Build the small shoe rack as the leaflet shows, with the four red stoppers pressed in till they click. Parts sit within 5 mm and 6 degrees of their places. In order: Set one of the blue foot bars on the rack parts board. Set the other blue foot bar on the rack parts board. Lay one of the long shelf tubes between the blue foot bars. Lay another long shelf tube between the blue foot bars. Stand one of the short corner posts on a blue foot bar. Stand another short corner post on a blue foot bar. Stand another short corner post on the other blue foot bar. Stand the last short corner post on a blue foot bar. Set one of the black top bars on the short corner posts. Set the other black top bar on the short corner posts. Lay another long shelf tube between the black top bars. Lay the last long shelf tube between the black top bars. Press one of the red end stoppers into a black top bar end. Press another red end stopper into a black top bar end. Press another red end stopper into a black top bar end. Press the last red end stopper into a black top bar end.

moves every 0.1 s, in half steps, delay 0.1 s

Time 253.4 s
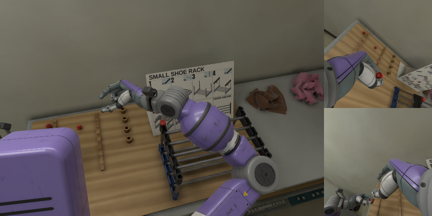C550 R460636368413543476474500596022t514522624i515573626m506543574r490540566e566647318 L418680361592531525540429442009t515470624i516436625m507455563r490457556e352689279

L559426508469496444500
L559426508470498446500
L559426508470502446500
L559426508470506446500
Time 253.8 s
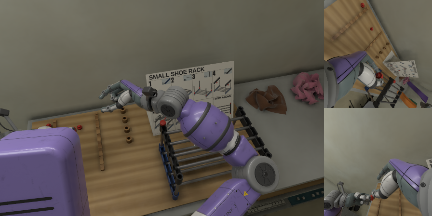C550 R460636368413543476474500596022t514522624i515573626m506543574r490540566e566647318 L431664363597499526510408461009t515470624i516436625m507455563r490457556e359689289

L558432509471508448500
L555436508476510452500
L547446506480510461500
L530464504487506473500
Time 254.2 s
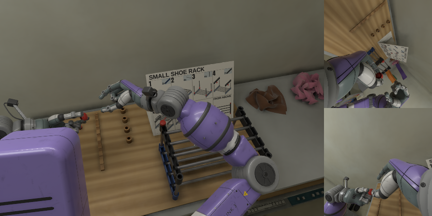C550 R460636368413543476474500596022t514522624i515573626m506543574r490540566e566647318 L443647364592468524472406482009t515470624i516436625m507455563r490457556e370690299

L514480501493504483500
L504492500
Lt503490497i501510497
hold
